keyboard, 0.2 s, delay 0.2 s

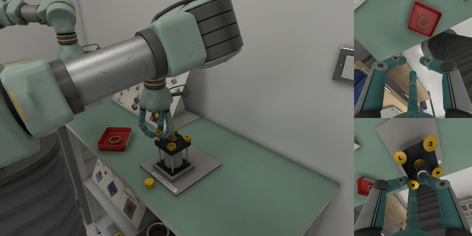R -65 421 640, 0 100 0, -21 0 -98, 21, tips 0 -18 146, 16 8 146, -16 9 146. L -347 347 823, 0 100 -1, 70 0 -71, 34, tips 0 25 146, 21 -13 147, -22 -13 147. Base. Camera 566, -1 50 86, 100 3 0

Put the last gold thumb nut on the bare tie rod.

R> a1 f5 x15
